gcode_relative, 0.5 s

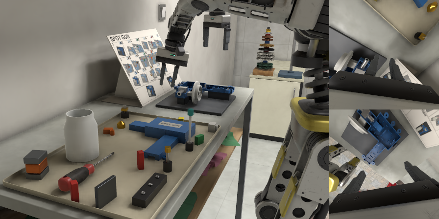R 329 -309 221, 0 0 -100, 71 -71 0, 110. L 483 -77 111, 17 1 -98, 97 19 17, 31. Base. Camera 261 1069 391, 19 -93 -31, -98 -20 1

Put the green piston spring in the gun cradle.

T2 G91 G1 X66.1 Y118.8 Z-7.9 A-12.3 B-11.0 C31.7 S30.8
